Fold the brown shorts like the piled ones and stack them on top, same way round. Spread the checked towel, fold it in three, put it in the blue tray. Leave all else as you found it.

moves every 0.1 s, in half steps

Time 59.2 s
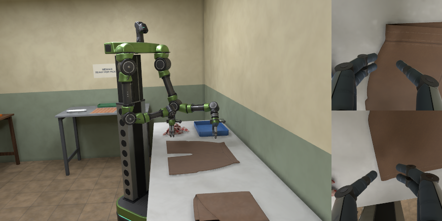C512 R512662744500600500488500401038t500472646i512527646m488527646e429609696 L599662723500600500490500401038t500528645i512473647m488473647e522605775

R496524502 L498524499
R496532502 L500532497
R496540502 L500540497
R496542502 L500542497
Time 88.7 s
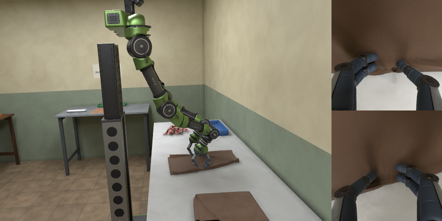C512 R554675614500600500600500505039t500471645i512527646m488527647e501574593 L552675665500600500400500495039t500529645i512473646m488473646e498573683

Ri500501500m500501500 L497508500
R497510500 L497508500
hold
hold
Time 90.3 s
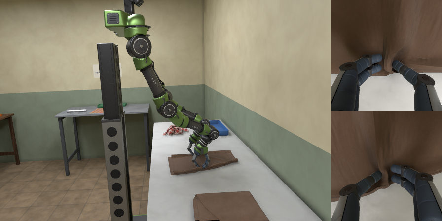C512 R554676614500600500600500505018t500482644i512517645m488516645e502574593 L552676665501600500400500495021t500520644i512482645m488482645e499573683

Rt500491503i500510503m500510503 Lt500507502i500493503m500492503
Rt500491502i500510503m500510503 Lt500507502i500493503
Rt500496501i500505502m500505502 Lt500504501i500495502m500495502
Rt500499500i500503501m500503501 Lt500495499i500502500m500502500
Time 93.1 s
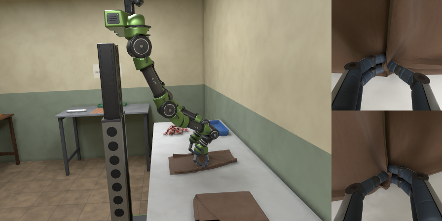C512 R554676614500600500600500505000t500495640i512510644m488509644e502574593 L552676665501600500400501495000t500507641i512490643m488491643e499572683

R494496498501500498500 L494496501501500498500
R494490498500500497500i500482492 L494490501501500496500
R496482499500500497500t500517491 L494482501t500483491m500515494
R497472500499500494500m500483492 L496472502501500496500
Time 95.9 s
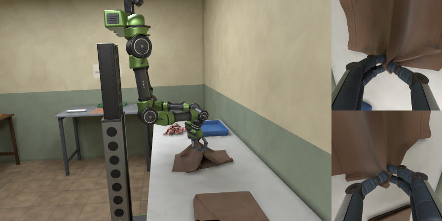C512 R555649614530595500595470506000t500495640i512509645m488509644e474581585 L553649665531595500405531495000t500507641i512491645m488492645e470581690

R486538499501500516500 L492538501501500516500
R483546500501500516500 L487548500501500516500
R480550500501500516500 L486550499501500516500
R480550500501500516500 L484548501499500514500
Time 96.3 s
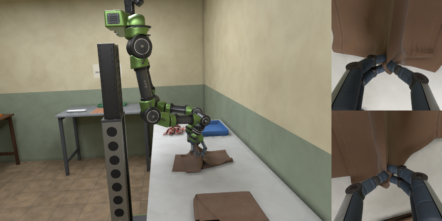C512 R553656614522597501597478505000t500495640i512509645m488509644e478580586 L552656665522597501403522495000t500507641i512491645m488492645e475580689

R483546500499500514500 L487544500499500514500
R488540499499500514500 L487540500499500514500
R488536499499500512500 L490538500500500513500
R490534500500500510500 L490536500500500510500
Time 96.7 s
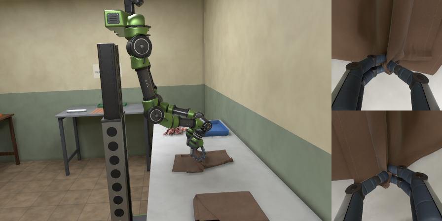C512 R550665614513599500599487506000t500495641i512509645m488509644e483580588 L549665665513599500401513495000t500507641i512491645m488492644e480579687

R488534499500500510500 L492534501500500510500
R490532500500500510500 L490532500500500510500
R492530501500500510500 L490530500500500510500
R493528500500500510500 L493526500500500510500
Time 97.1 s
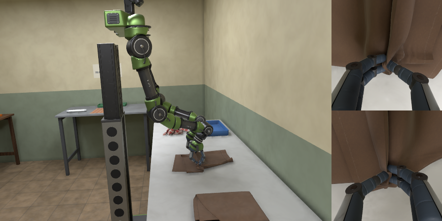C512 R549671614507600500600493506000t500495641i512509645m488509644e487579589 L548671665507600500400507495000t500507641i512491645m488492644e485578686

R494522498500500510500 L494524501500500510500
R494518498500500510500 L494518501500500510500
R496512499500500510500t500516491m500484492 L494512501500500510500t500482490i500517492m500516492
Rt500514492i500485493m500485493 Lt500484491i500515493m500514493
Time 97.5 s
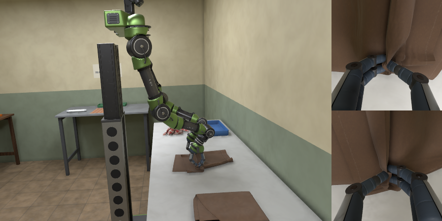C512 R548674614501600500600499506000t500495641i512509645m488509644e492577590 L547673664501600500400501495000t500507641i512491645m488492645e491576685

Rt500513493i500486494m500486494 L496504502t500485492i500514494m500513494
Rt500508497i500490496m500490496 Lt500490496i500510496m500509496
Rt500497502i500500499m500501500 Lt500502501i500499500m500499500
Rt500488505i500507502m500507502 Lt500510504i500493502m500492502
Rt500487505i500508502m500508502 Lt500511504i500493502m500491502
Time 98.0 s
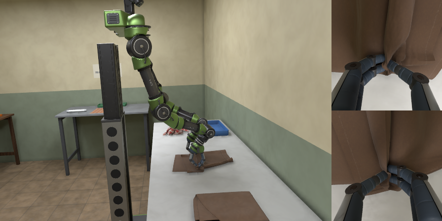C512 R548674614500600500600500506000t500494642i512509645m488509645e493577591 L547674665500600500400500495001t500508642i512489645m488491645e492576685

R500500500t500487504i500508502m500509502 Lt500511504i500493502m500491502
Rt500494501i500508502m500508502 Lt500510503i500494502m500495501
Rt500499500i500507502 Lt500509502i500494502m500499500
Rt500499500i500510502m500508502 Lt500511502i500492502m500498500
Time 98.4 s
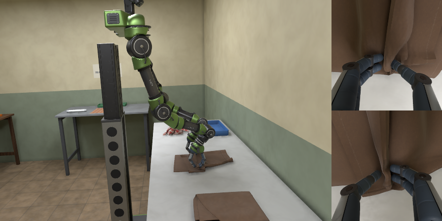C512 R548674614500600500600500506019t500481646i512516646m488517646e493577591 L547674665500600500400500494016t500517645i512484646m488483647e492576685

Rt500499500m500508501 Lt500510501i500492501m500498500
Ri500509502 L497500500t500509501
Ri500507501 Lt500507501i500496500
Rt500497500i500509501m500506500 Lt500508501i500497500m500496500
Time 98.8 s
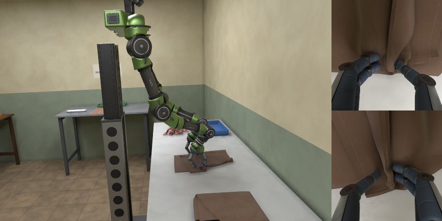C512 R548674614500600500600500506025t500480646i512521647m488523647e493577591 L547673665500600500400500494027t500524646i512477647m488481647e492576685

Li500500499m500497500
R500498500 Li500501500
Rm500502500 Li500502500
Rt500497499i500507500m500504500 Lt500506500i500498500m500496500
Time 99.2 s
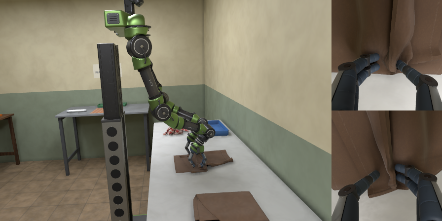C512 R548674614500600500600500506032t500477646i512525647m488526647e493577591 L547673665500600500400500494032t500527646i512477647m488478647e492576685

Ri500507500m500503500
R498498499t500497500m500502500 L494498501t500505500m500497500
Lt500503501
R498496499t500497500i500506501m500502500 L497498500t500504501i500497500m500497500
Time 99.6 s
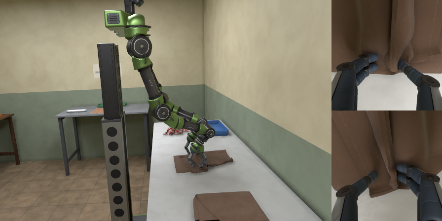C512 R548673614500600500600500506037t500474646i512528646m488529647e493577591 L547673665500600500400500494038t500530645i512475647m488475647e491576685

R500490500499502494500 L500490500499500494500i500498500
R503480500501502488500t500496500i500507501m500503500 L502480501500500487500t500505500i500496500m500496500
R504464501499500484500m500501500 L502464501500500483500
R504452501500500483500t500495500i500507500m500502500 L503452500500500483500t500505500i500495500m500496500
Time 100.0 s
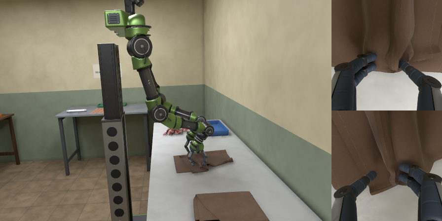C512 R549670614505600500600495505044t500471645i512533647m488531647e488579589 L548670665506600500400506494045t500534646i512472647m488472647e486577686

R504444501500500483500i500502500m500501500 L506444499500500483500t500502500
R507446500500500483500t500495500m500503500 L507444500500500483500i500495500m500495500
R506454499500500483500i500498500 L507454500500500483500
R504466501499500484500 L506466499499500484500
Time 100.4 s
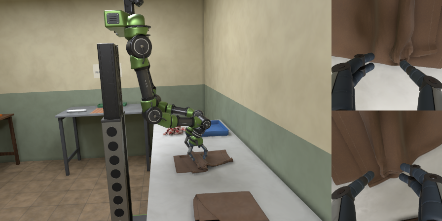C512 R550660614517599500598483505052t500465645i512535647m488533647e480580587 L550660665517599500402517494052t500536646i512467647m488467647e478579688

R502480501500500490500 L503482500500500490500
R500492500499500494500
hold
hold
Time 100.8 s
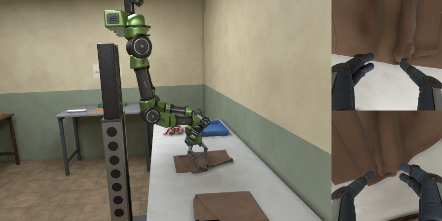C512 R551659614521598500598479505052t500465646i512535647m488533647e477580586 L550659665520598500402520494052t500536646i512466647m488466647e475580689

hold
R508494503502494497500 L508494503502494497500
R517490508506490495500 L517490508504486495500
R524486511509486492500 L526486512506478492500
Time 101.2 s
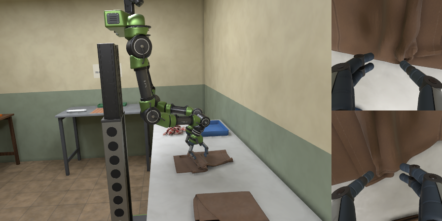C512 R553658615522597503597477508052t500465646i512534647m488533647e478580586 L552658666522598503403522490052t500536646i512466647m488466647e476580688

R529486512509484492500 L529486515506474492500
R532484514507480490500 L534484515506472492500
R535482514508478489500 L535484517506472492500
R535482514508478489500 L537482518506470492500
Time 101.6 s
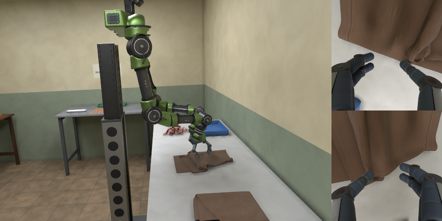C512 R558655617526596510594472517052t500465646i512534647m488533647e480580586 L558655668525596510406527477052t500536646i512466647m488466647e478579688

R536480515508476489500 L537480521506468492500
R537478518508476489500 L537478521506464492500
R538476516510474487500 L539478522506464492500
R540476517508472486500 L541476521507462490500
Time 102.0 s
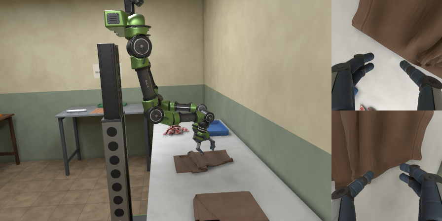C512 R566651620531593521588463531052t500465646i512534647m488533647e482580587 L566651673526594520416533457052t500536646i512466647m488466647e482579688

R540474517508470486500 L541476521507462490500
R541472519507468488500 L540474523506460492500
R541472519507468488500 L540472523506458492500
R541470519505466486500 L540472523504456491500
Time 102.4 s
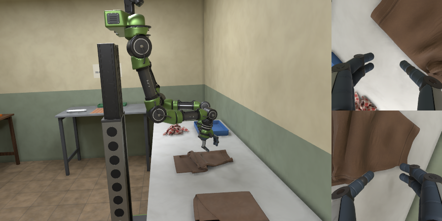C512 R574647624533589531577455545052t500465646i512534647m488533647e486579588 L573647677525592530431539439052t500536646i512466647m488466647e487577687

R540470520506464485500 L542470524504456491500
R541466521504462485500 L542470524504456491500
R540468520504462485500 L540468523503456492500
R541466521504462485500 L541468521502454491500
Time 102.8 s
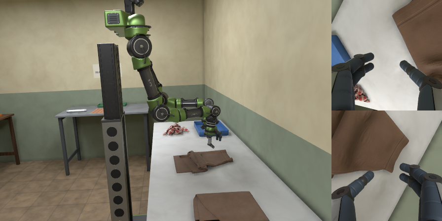C512 R580642627533586540563449558052t500465646i512534647m488533647e491578589 L580643681521590538449543425052t500536646i512466647m488466647e492576687

R540466520501460486500 L541468521502454491500
R539464522501460486500 L540466520500454493500
R537464521499458484500 L538466519500454493500
R537464521499458484500 L538466519499454492500
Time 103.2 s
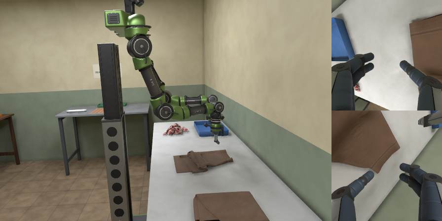C512 R588635632528582550539443572052t500465646i512534647m488533647e496576591 L588636685512589543478545414052t500536646i512466647m488466647e499573687

R536464522496456485500 L538464519499454492500
R536462522495456486500 L538464516496454492500
R534462521495456486500 L538464513495454494500
R533462520495456486500 L538464513495454494500
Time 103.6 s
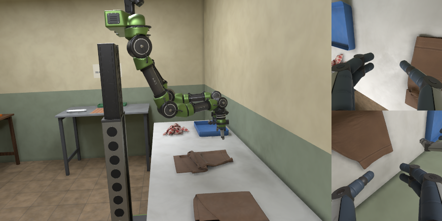C512 R595629636521581554513443581052t500465646i512534647m488533647e502574593 L595630688503590544505543410052t500536646i512466647m488466647e505570688

R530464520492456487500 L537462511495454494500
R531464521491456486500 L537462508493456492500
R530464520490456487500 L535464507492456494500
R528464519490456487500 L535464507492458494500
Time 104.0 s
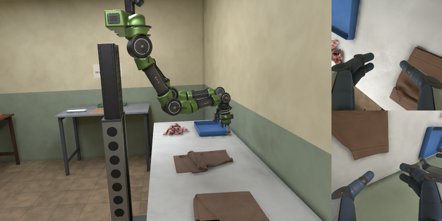C512 R600623640512583555486447584052t500465646i512534647m488533647e508571596 L602624689495592540531539413052t500536646i512466647m488466647e511566689

R528462519490456487500 L536462505490458493500
R528464519487456488500 L536462502489458494500
R527464518487458488500 L537462501489460494500
R527464518487458488500 L534464498489462494500
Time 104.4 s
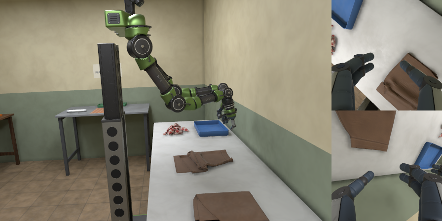C512 R606617643504586550460455580052t500465646i512534647m488533647e514567599 L608618690489594532553533422052t500536646i512466647m488466647e518562690

R524466518486458489500 L534464498488462493500
R525464517486460489500 L534464495486464495500
R522466517484460488500 L534464495486464495500
R522466517484462488500 L533464493486466495500
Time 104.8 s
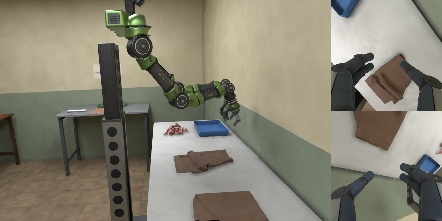C512 R610612645499590544441464572052t500465646i512534647m488533647e519563602 L614613689486596522569526432052t500536646i512466647m488466647e523558691

R522466517483462490500 L530466493486468495500
R522468514484464491500 L530464493486470495500
R519468515484466491500 L529466492486470495500
R519470515484468491500 L530466490486472495500
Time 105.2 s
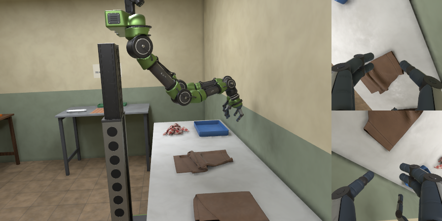C512 R614606648495594533422476558052t500465646i512534647m488533647e523559606 L621606688486598510583517447052t500536646i512466647m488466647e527555692

R518470513484468491500 L528468489485474496500
R518470513484470491500 L526468489485476496500
R516472512486472492500 L524470491487478498500
R513474512486474492500 L523472490488480496500
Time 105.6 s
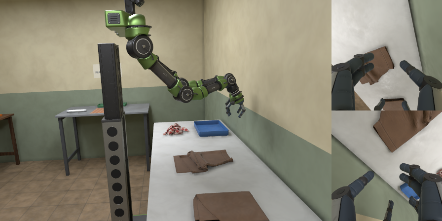C512 R617602650495597524413484546052t500465646i512534647m488533647e526556609 L625602686487599501589512457052t500536646i512466647m488466647e530551693

R513474512486476492500 L521472489488480496500
R512476511488478493500 L518474489488482496500
R511478508489480494500 L517476490490484497500
R506484505494486495500 L510484493
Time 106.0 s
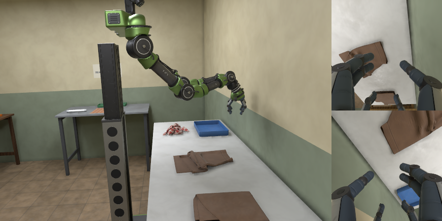C512 R620597653496599515406492533052t500465646i512534647m488533647e528553612 L630597684489599491594507467052t500536646i512466647m488466647e532549693

L504492495
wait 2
L496498499500500500500
L496498499
L496498499
R497498498 L494498498
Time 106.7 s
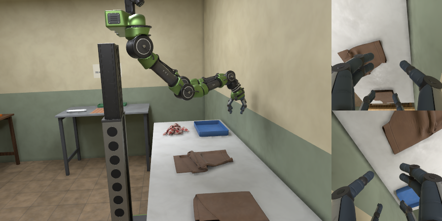C512 R621597653497599514405493532052t500465646i512534647m488533647e528553612 L630597684489599491595507468052t500536646i512466647m488466647e533548693

hold
hold
hold
hold
B499495504
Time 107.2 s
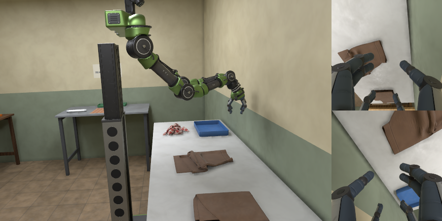C512 R621597653497599514405493532052t500465646i512534647m488533647e528553612 L630597684489599491595507468052t500536646i512466647m488466647e532549693

B497484511
B494472519
B493461525
B491452531
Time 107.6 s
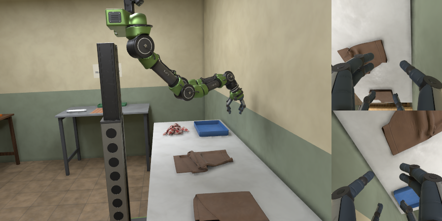C512 R618597652496599513404493527052t500465646i512534647m488533647e528553606 L626597683490599490596507473052t500536646i512466647m488466647e528549687

B490444536
B490439540
B490436542
B489436543
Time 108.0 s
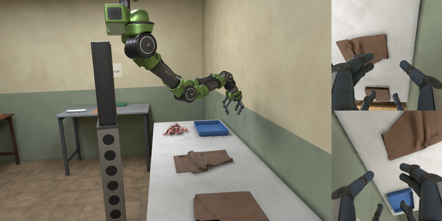C512 R613596645495599514402493517052t500465646i512534647m488533647e529553590 L618596677491599489598507483052t500536646i512466647m488466647e519548670

B489437542
B490440540
B491446536
B492454531
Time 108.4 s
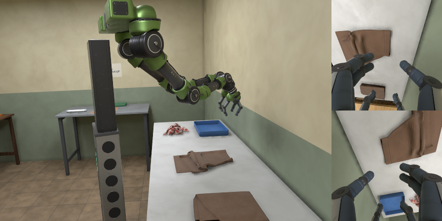C512 R608597639493599513400493504052t500465646i512534647m488533647e531552574 L609596671492599488600507496052t500536646i512466647m488466647e513548653

B493463524
B495473518
B497484511
hold
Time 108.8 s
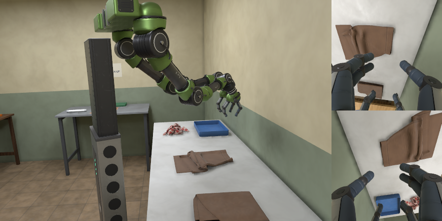C512 R607597635492599513400493498052t500465646i512534647m488533647e534552567 L605596667493599488600507502052t500536646i512466647m488466647e510548644

hold
hold
hold
hold
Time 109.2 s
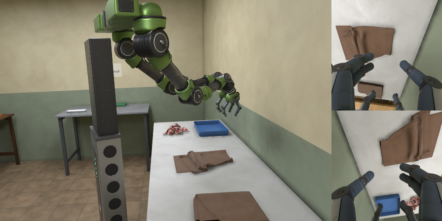C512 R607597637492599512400493498052t500465646i512534647m488533647e533553567 L605597669493599487600507502052t500536646i512466647m488466647e510549644

hold
hold
hold
hold
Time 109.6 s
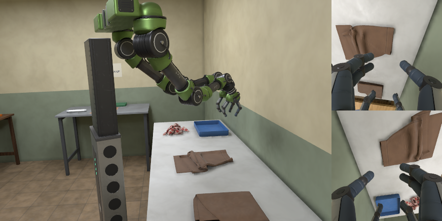C512 R607597636492599512400493498052t500465646i512534647m488533647e533553567 L605597668493599488600507502052t500536646i512466647m488466647e510549644

hold
hold
R497504498e503502502 L497504498e504500501
R498514496e503512502 L498514496e504510501
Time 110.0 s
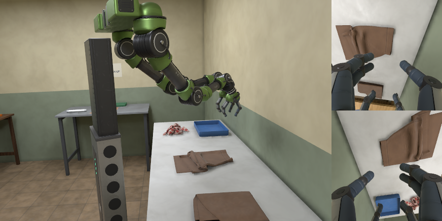C512 R607597636492599512400493498052t500465646i512534647m488533647e533553567 L605597668493599488600507502052t500536646i512466647m488466647e510549644

R498526496e503524502 L498526496e506522502
R500536497e505534504 L498536496e506532502
R498546499e505542504 L498546499e506540502
R498556499e503548502 L498556499e504546501
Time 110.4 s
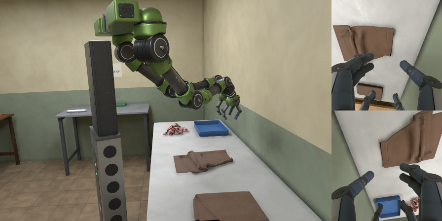C512 R607602636492599512400493498052t500465646i512534647m488533647e533559567 L605602668493599488600507502052t500536646i512466647m488466647e510555644

R497562498e503550502 L497560498e503548502
R497560498e503548502 L497558498e503548502
R498554496e503548502 L497554498e504546501
R498550496e503546502 L497550498e506546502
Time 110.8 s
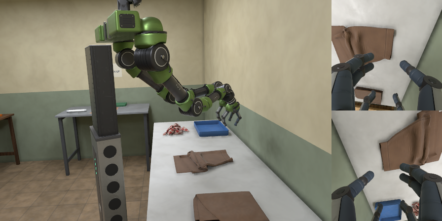C512 R607614636492599512400493498052t500465646i512534647m488533647e533568567 L605614668493599488600507502052t500536646i512466647m488466647e510564644

R498550496e503546502 L497548498e506544502
R498548499e505544504 L498546499e506544502
R498548499e505546504 L498548499e506544502
R498546499e505546504 L498548499e506546502
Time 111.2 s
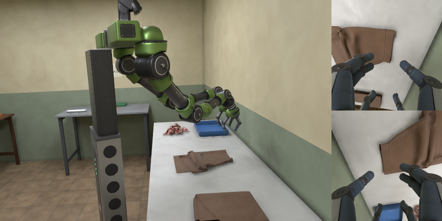C512 R607623636492599512400493498052t500465646i512534647m488533647e533577567 L605623668493599488600507502052t500536646i512466647m488466647e510573644

R497550498e503548502 L497550498e504546501
R497548498e503546502 L497548498e504546501
R497550498e503546502 L497548498e504544501
R498548499e505544504 L498546496e506544502
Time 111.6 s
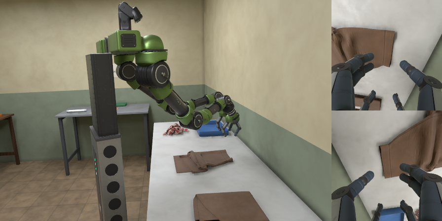C512 R606632636492599512400493498052t500465646i512534647m488533647e533586566 L605632668493599488600507502052t500536646i512466647m488466647e510582644

R500550497e505546504 L500548497e506544502
R500550497e505546504 L498550499e506546502
R500550497e503548502 L498550499e504546501
R498548499e503548502 L497548498e503546502
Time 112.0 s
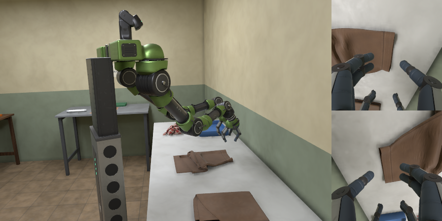C512 R607641636492599512400493498052t500465646i512534647m488533647e533595566 L605641668493599488600507502052t500536646i512466647m488466647e510591644

R497546498e503546502 L497546498e504546501
R497546498e503546502 L497548498e504544501
R497548498e503544502 L498548499e504544501
R498546499e505544504 L498546499e506544502
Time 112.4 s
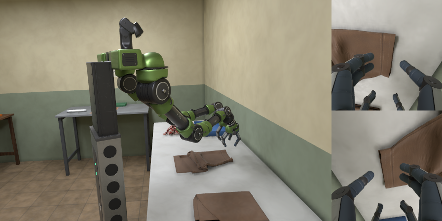C512 R607649636492599512400493498052t500465646i512534647m488533647e533604566 L605649668493599488600507502052t500536646i512466647m488466647e510600644

R498548499e505546504 L498546499e506544502
R498546499e503546502 L498546499e504546501
R498542499e503546502 L497542498e504546501
R500532497e505542504 L497532498e504540501
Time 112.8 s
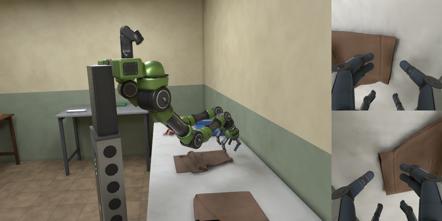C512 R607659636492599512400493498052t500465646i512534647m488533647e533613567 L605658668493599488600507502052t500536646i512466647m488466647e510609644

R500520497e505528504 L497520498e504526501
L498510499
R497502498
hold
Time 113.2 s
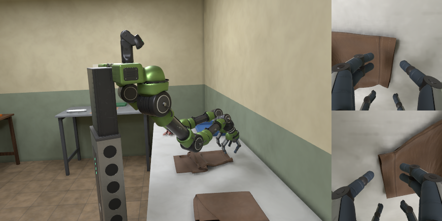C512 R607661636492599512400493498052t500465646i512534647m488533647e534617567 L605661668493599488600507502052t500536646i512466647m488466647e510613644

hold
R497506500 L498506499
R496512502m500501500 L497512500502498501500
R495522506499498502500 L495522504
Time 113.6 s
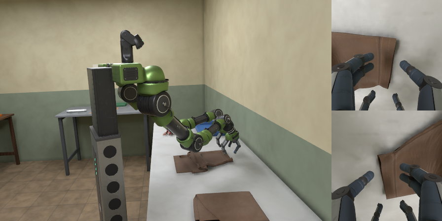C512 R606662636492599512400493498052t500465646i512534647m488534647e533617567 L605662668493599488600507502052t500536646i512466647m488466647e510613644

R494530508 L492530507
R493538510497498500500 L493538510502498501500
R491540508t500499500i500501499m500501500 L493540510i500499500m500499500
R492538507498498499500 L494536508
